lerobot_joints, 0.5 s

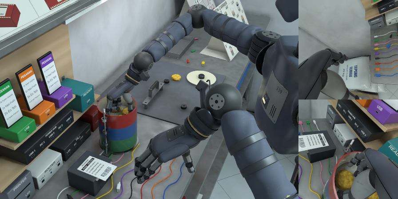R joints 96 59 -113 103 72 -34 50, 578 -232 157, -4 26 -97, 99 16 0, 40, tips 15 9 125, 15 85 126, 6 43 74, -10 40 66, -21 39 60. L joints 75 61 -42 124 71 -102 50, 475 270 374, 0 0 -100, -100 0 0, 96, tips 15 12 123, 21 -106 124, 4 -106 125, -13 -107 122, -28 -104 102. Torso joints 787. Base. Camera 575 861 973, -8 -82 -56, -100 8 2
{"right_j1.pos": 96.0, "right_j2.pos": 59.1, "right_j3.pos": -113.1, "right_j4.pos": 102.6, "right_j5.pos": 72.0, "right_j6.pos": -34.3, "right_j7.pos": 49.9, "right_grip.pos": 41, "right_thumb_x.pos": 14.8, "right_thumb_y.pos": 9.3, "right_thumb_z.pos": 124.6, "right_index_x.pos": 14.6, "right_index_y.pos": 84.8, "right_index_z.pos": 125.9, "right_middle_x.pos": 6.3, "right_middle_y.pos": 43.2, "right_middle_z.pos": 74.2, "right_ring_x.pos": -9.6, "right_ring_y.pos": 40.4, "right_ring_z.pos": 66.2, "right_little_x.pos": -21.0, "right_little_y.pos": 39.2, "right_little_z.pos": 59.5, "left_j1.pos": 74.8, "left_j2.pos": 61.0, "left_j3.pos": -41.6, "left_j4.pos": 123.6, "left_j5.pos": 71.0, "left_j6.pos": -102.3, "left_j7.pos": 50.3, "left_grip.pos": 100, "left_thumb_x.pos": 15.1, "left_thumb_y.pos": 12.0, "left_thumb_z.pos": 123.1, "left_index_x.pos": 21.1, "left_index_y.pos": -105.7, "left_index_z.pos": 124.2, "left_middle_x.pos": 4.0, "left_middle_y.pos": -106.2, "left_middle_z.pos": 125.3, "left_ring_x.pos": -12.5, "left_ring_y.pos": -106.9, "left_ring_z.pos": 121.5, "left_little_x.pos": -28.1, "left_little_y.pos": -104.4, "left_little_z.pos": 102.2, "t1.pos": 786.8, "forward.pos": 0.0, "left.pos": 0.0, "turn_left.pos": 0.0}

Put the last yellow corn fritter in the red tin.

{"right_j1.pos": 106.1, "right_j2.pos": 62.0, "right_j3.pos": -110.2, "right_j4.pos": 105.5, "right_j5.pos": 82.5, "right_j6.pos": -44.2, "right_j7.pos": 45.0, "right_grip.pos": 38, "right_thumb_x.pos": 14.8, "right_thumb_y.pos": 11.3, "right_thumb_z.pos": 124.6, "right_index_x.pos": 14.6, "right_index_y.pos": 83.2, "right_index_z.pos": 125.9, "right_middle_x.pos": 6.3, "right_middle_y.pos": 43.2, "right_middle_z.pos": 73.2, "right_ring_x.pos": -9.6, "right_ring_y.pos": 40.4, "right_ring_z.pos": 65.2, "right_little_x.pos": -21.1, "right_little_y.pos": 39.2, "right_little_z.pos": 58.5, "left_j1.pos": 74.7, "left_j2.pos": 61.1, "left_j3.pos": -41.6, "left_j4.pos": 123.7, "left_j5.pos": 70.9, "left_j6.pos": -102.2, "left_j7.pos": 50.4, "left_grip.pos": 100, "left_thumb_x.pos": 15.1, "left_thumb_y.pos": 12.0, "left_thumb_z.pos": 123.1, "left_index_x.pos": 21.1, "left_index_y.pos": -105.7, "left_index_z.pos": 124.2, "left_middle_x.pos": 4.0, "left_middle_y.pos": -106.2, "left_middle_z.pos": 125.3, "left_ring_x.pos": -12.5, "left_ring_y.pos": -106.9, "left_ring_z.pos": 121.5, "left_little_x.pos": -28.1, "left_little_y.pos": -104.4, "left_little_z.pos": 102.2, "t1.pos": 787.7, "forward.pos": 0.0, "left.pos": 0.0, "turn_left.pos": 0.0}
